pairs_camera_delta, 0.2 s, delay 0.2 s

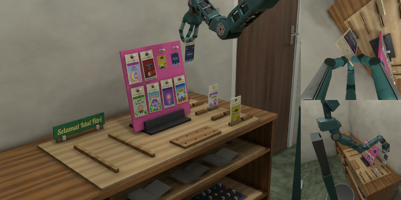R 183 -309 1936, -24 84 49, -35 39 -85, 2, tips 0 -8 153, 9 5 148, -8 5 153. Base. Camera 676, -4 -95 -30

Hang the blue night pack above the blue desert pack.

position x=+31 y=+33 z=-85 rotation rx=+0.2 ry=-0.2 rz=-0.5 grip=-2 thumb thumb_x=+0 thumb_y=+5 thumb_z=-2 index index_x=-15 index_y=-9 index_z=-11 middle middle_x=+5 middle_y=-3 middle_z=-2 | base forward=+0 left=+0 turn_left=+0.0
